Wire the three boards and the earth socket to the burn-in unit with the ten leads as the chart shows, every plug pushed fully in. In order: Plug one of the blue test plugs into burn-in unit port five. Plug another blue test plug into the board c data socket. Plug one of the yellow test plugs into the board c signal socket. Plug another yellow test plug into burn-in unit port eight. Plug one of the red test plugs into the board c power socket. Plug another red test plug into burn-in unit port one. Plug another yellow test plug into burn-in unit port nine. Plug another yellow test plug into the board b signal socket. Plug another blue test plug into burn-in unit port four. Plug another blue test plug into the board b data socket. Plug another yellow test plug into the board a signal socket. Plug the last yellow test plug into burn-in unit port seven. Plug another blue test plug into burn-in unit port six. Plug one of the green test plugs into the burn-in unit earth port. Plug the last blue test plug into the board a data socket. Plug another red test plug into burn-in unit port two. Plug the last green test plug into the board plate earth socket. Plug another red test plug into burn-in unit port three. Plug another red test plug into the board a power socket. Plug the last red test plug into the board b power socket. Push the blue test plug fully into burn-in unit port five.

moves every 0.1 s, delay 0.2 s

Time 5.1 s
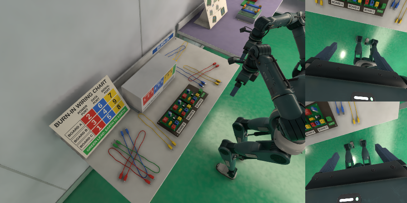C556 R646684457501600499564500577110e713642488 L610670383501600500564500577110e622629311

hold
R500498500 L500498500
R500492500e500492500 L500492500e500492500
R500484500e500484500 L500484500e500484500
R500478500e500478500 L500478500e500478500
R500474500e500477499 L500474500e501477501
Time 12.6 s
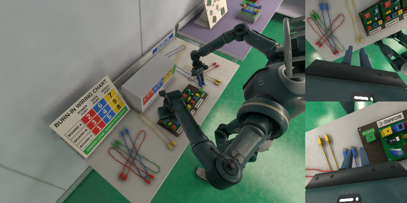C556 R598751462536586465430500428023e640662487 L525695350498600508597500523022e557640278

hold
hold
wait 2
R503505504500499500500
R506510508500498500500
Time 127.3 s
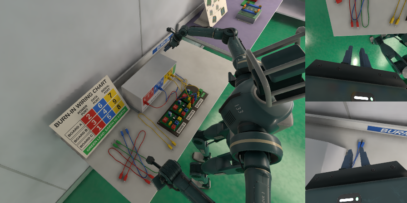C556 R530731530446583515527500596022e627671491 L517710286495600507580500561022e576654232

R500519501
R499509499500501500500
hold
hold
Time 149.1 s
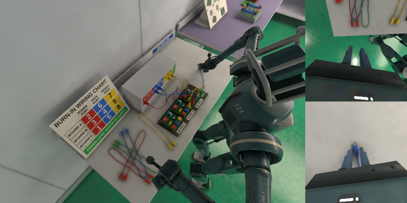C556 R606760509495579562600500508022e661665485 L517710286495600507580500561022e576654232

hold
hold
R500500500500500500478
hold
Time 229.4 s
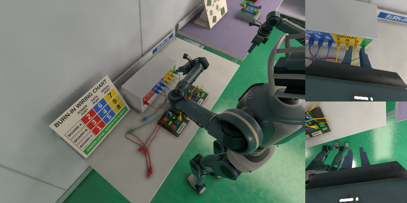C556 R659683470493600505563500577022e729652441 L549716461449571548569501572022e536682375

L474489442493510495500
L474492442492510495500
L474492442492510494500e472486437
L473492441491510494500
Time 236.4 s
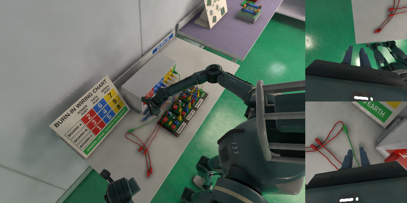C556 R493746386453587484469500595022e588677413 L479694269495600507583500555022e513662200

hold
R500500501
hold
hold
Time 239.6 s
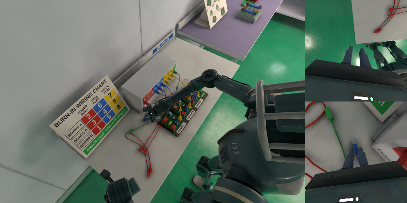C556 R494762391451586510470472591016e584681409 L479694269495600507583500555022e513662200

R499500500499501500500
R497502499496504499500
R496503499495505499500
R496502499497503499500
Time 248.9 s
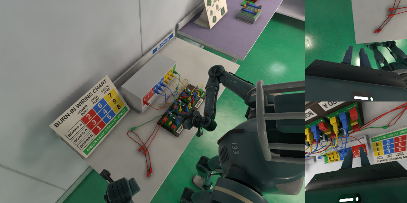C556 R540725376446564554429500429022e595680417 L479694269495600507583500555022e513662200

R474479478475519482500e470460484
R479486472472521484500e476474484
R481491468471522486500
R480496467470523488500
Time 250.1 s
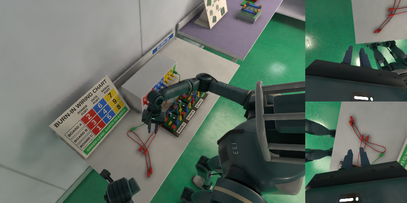C556 R503716343493593463402501520022e572677399 L479694269495600507583500555022e512662200

R480557489494515503500
R488555493498510502500
R494547497500506502500
R497532499
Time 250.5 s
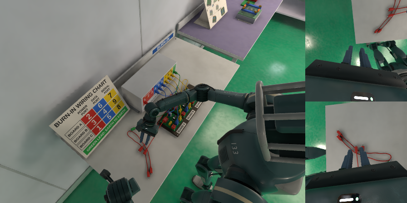C556 R492738337479587455411501545022e572691392 L479694269495600507583500555022e512662200

R499520500
R500509500
hold
hold
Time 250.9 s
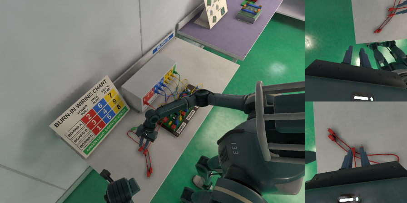C556 R491750337476586456412500548022e573698389 L479694269495600507583500555022e512662200

R500500501
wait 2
R502505497501501496500
R504512493502502493500
R505518492503503492500
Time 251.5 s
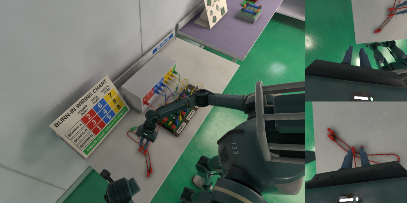C556 R491750337476587456412500548022e574698389 L479694269495600507583500555022e512662200

R505521494503502492500
R505520497503501491500
R503517499502501492500
R501512500501501495500
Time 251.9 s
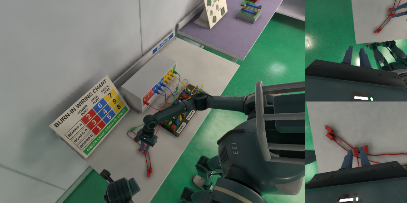C556 R493757334484590460414507551022e571699383 L479694269495600507583500555022e512662200

R501507500
R501503500
hold
hold
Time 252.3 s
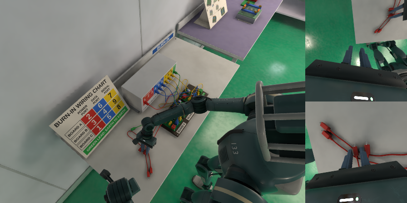C556 R494762334491592462415513552022e568699379 L479694269495600507583500555022e512662200

R500500500500500500478
hold
hold
hold
hold
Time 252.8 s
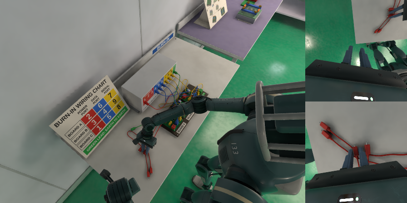C556 R494763334491592462415513552018e569699379 L479694269495600507583500555022e512662200

hold
R502490499
R503478499501501500500e502490510
R501461502501504501500e502484517
R499448506500508502500e502480523
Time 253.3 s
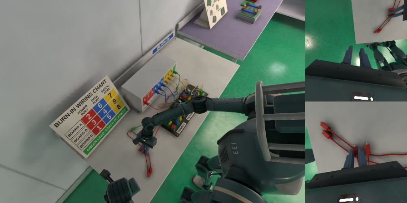C556 R494761334491592462415513552013e569699379 L479694269495600507583500555022e512662200

R498441511500515502500
R498439516501521501500
R498445522501527500500
R497452527501532500500
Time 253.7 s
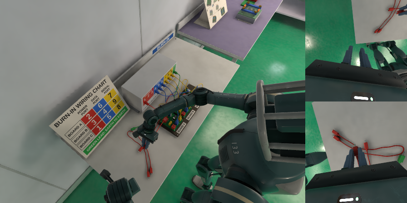C556 R494741336484592464422511562013e570691388 L479694269495600507583500555022e513662200

R498464533502536499500
R500474538503538498500
R502484542503538497500
R505491545502538497500
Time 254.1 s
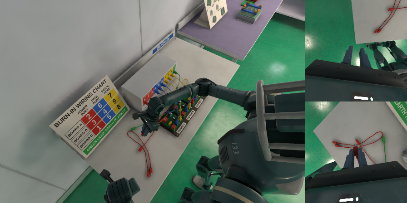C556 R493721347471593477457509590013e573683397 L479694269495600507583500555022e513662200

R509495549501537499500e515494518
R513498553502535502500
R519502557503531505500
R523506558504527507500
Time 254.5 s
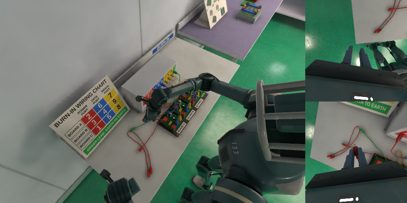C556 R495716366467594498511506599013e577680404 L479694269495600507583500555022e513662200

R526513558506522508500
R526522555507517508500
R520535549506512506500e537513515
R511544541504507504500e527512508
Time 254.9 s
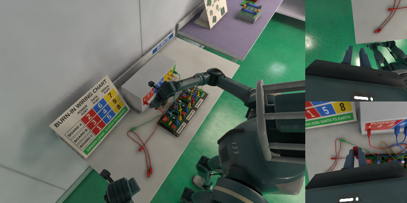C556 R505718390461590518549504587013e591682414 L479694269495600507583500555022e513662200

R499544531503504501500e512513500
R491536523
R488524514501500500500
R491514509501500500500
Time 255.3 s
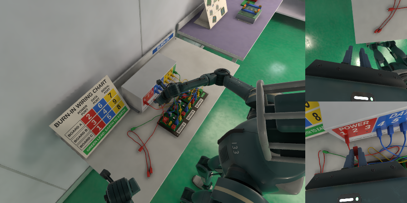C556 R510734408459586529560501580013e603688418 L479694269495600507583500555022e513662200

R495506503
hold
hold
hold
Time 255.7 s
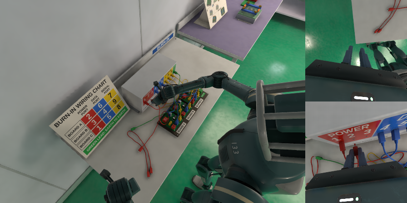C556 R506742413459586531560500580013e601691416 L479694269495600507583500555022e513662200

hold
R499499501
R497499503
R496499503
R495500503
R495500503
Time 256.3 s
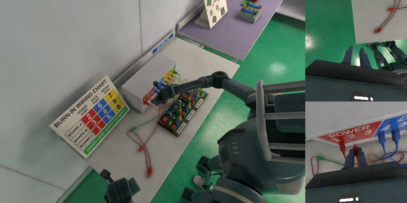C556 R506742413459586531560500580013e600691415 L479694269495600507583500555022e513662200

R495500503
R496500503
R496500503
R495500503
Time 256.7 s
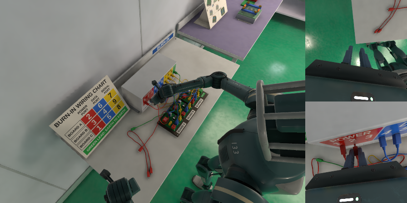C556 R504742415459586531560500580013e599690415 L479694269495600507583500555022e513662200

R494500504501499501500
R493500505
R492500505
R491500506
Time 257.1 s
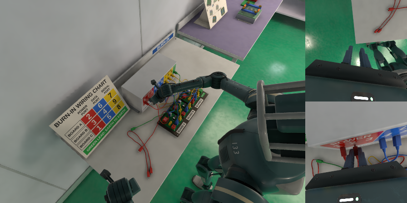C556 R503742416459586531560500580013e598690414 L479694269495600507583500555022e513662200

R491500506501500502500
hold
hold
hold
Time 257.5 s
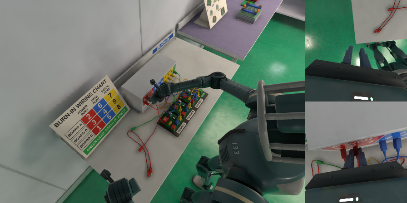C556 R502742416459586531560499580013e597690414 L479694269495600507583500555022e513662200

R496500502
R499500501501500502510
R500499500500500502509
R500500500
hold
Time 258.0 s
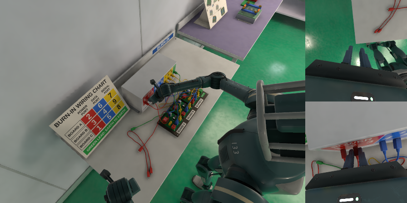C556 R501741417459585531560500580019e597690414 L479694269495600507583500555022e513662200

R500499500
R502492498
R505482496501499500500
R508466491501497500500
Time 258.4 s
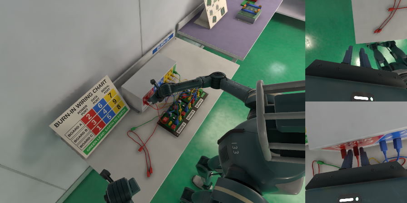C556 R502741416458585531560500580022e598690414 L479694269495600507583500555022e513662200

R508453487500495501500e504480510
R499447482501489502500e501477509
R488451477502482502500e494479504
R476464470502475502500
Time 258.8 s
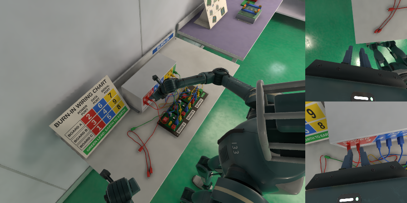C556 R504725412455584529555500583022e600686417 L479694269495600507583500555022e513662200

R468478465501470503500
R465491463500468504500
R464498462500467504500
R464506461500467503500
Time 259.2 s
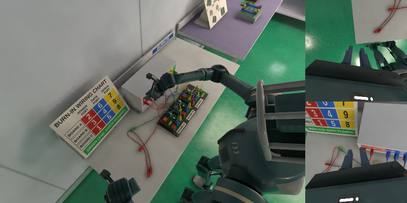C556 R495713401445582515526500597022e595679417 L479694269495600507583500555022e513661200

R465515463500468503500
R470530469500473502500
R477545476500478502500
R484555484500483501500
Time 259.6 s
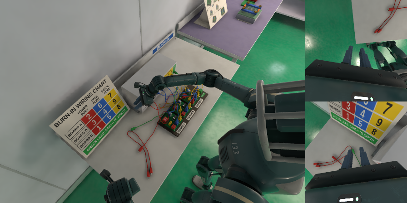C556 R478716383441579484474500597022e584681410 L479694269495600507583500555022e513661200

R490558490500488501500
R494553494500493500500e491518480
R498544496500496500500e494514484
R499530499
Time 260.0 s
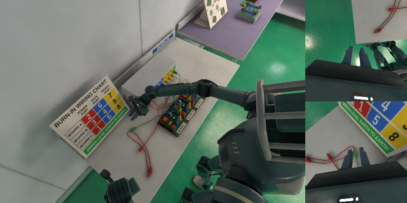C556 R472738377445579471453500588022e577690399 L479694269495600507583500555022e513661200

R500519500
R500509501
hold
R500500500
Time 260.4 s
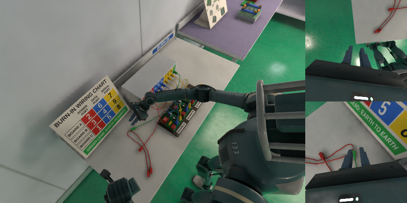C556 R472750376446579469451500587022e575694393 L479694269495600507583500555022e513661200

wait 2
R502505496
R504512492500501500500
R505520491
R504523493500502500500
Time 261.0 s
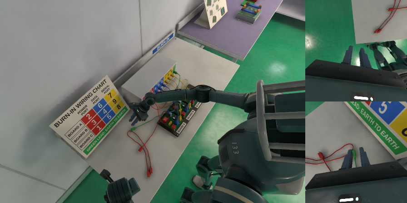C556 R472751376446579470451500587022e575695393 L479694269495600507583500555022e513661200

R502522496
R501518498
R500512499
R500507500
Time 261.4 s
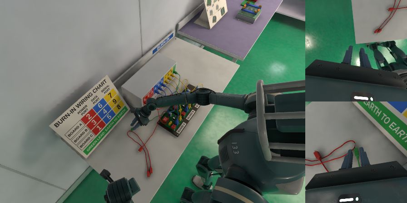C556 R474759373446579471453500588022e576699391 L479694269495600507583500555022e513661200

R500503500
hold
hold
R500500500500500500478
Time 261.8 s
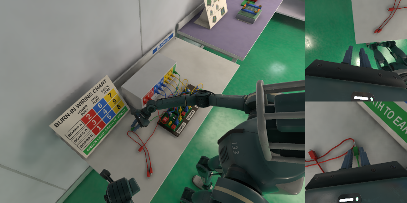C556 R474763373445579471453500588022e576700389 L479694269495600507583500555022e513661200

hold
hold
hold
hold
hold
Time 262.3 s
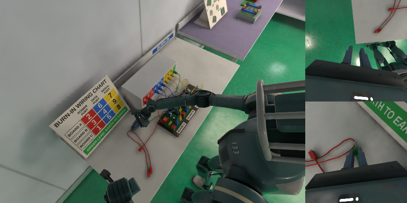C556 R474763373445579471453500588013e576700389 L479694269495600507583500555022e513661200

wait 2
R501492500
R501480500
R504464499500498499500
R507451498501497498500e506479525
R512443498501496498500e507475528
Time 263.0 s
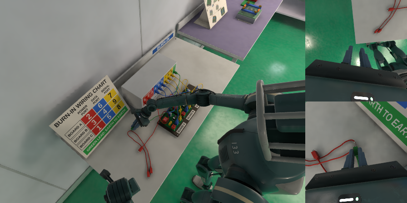C556 R474759373445579471453500588013e577699391 L479694269495600507583500555022e513661200

R517442499502495497500e509474526
R522444502502493496500e509474523
R526445504503491494500
R529447507504490493500
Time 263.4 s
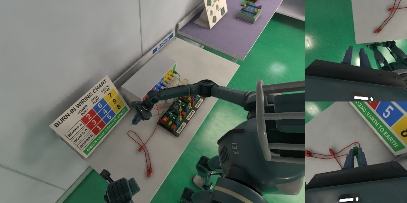C556 R478737372449581470448499586013e580690402 L479694269495600507583500555022e513662200

R531449511505489493500
R534452517507488492500
R537455521508487491500
R540460526509485490500
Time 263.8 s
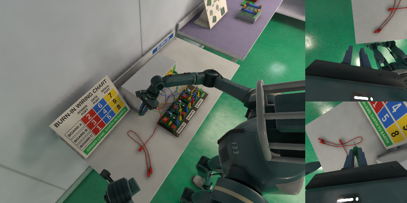C556 R490715375460586469437499578013e584679410 L479694269495600507583500555022e513661200

R542465531510484490500e513470513
R542470535511483490500
R543475537512483490500
R544479539513483491500
